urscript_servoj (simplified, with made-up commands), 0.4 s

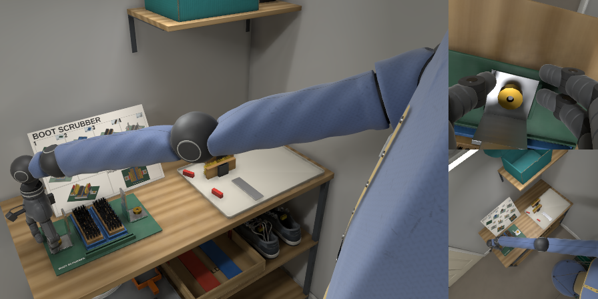R joints 62 -15 -13 13 -18 -75 48, 1025 104 36, 0 0 -100, 98 -19 0, 47, tips 0 -43 179, 15 27 178, -15 26 178. Torso joints 927. Base. Camera 82 539 901, 48 -71 -52, -83 -56 1
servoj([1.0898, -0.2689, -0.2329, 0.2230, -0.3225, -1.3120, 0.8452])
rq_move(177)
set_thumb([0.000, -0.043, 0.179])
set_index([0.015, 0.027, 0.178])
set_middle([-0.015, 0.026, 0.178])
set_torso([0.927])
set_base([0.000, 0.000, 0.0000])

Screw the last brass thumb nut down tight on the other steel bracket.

servoj([0.9573, -0.2232, -0.2835, 0.4987, -0.6178, -1.4126, 1.1478])
rq_move(231)
set_thumb([0.000, -0.010, 0.170])
set_base([0.000, 0.000, 0.0009])
